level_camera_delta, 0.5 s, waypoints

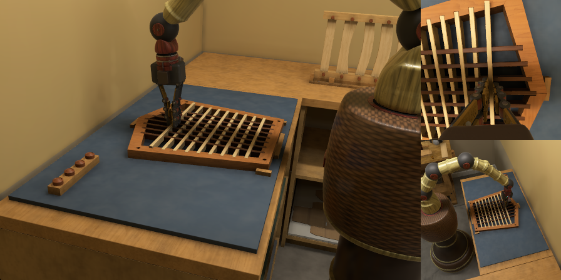R -94 481 1163, 9 100 -2, -96 9 28, 9. Base. Camera 537, 2 42 91, 100 -4 0

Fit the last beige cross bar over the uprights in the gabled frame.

R501500500503500510491
